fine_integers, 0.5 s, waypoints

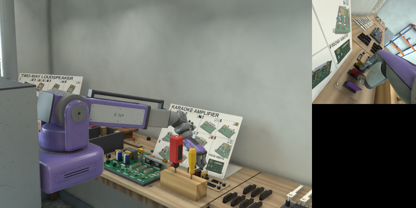R 646 -125 57, 0 0 -100, 2 -100 0, 16, tips 15 32 122, 24 63 123, 6 63 123, -9 31 79, -18 32 71. Base. Camera -558 -982 646, 72 67 -21, 69 -73 3
64639,-12520,5707,31381,315,-47,1571,1534,3223,12222,2361,6279,12289,636,6309,12291,-864,3145,7860,-1846,3239,7055,0,0,0

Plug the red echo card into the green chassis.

64600,-12550,4262,31383,324,-48,1589,1544,3209,12226,2360,6288,12354,643,6271,12310,-864,3135,7826,-1822,3261,7105,-9,-20,0
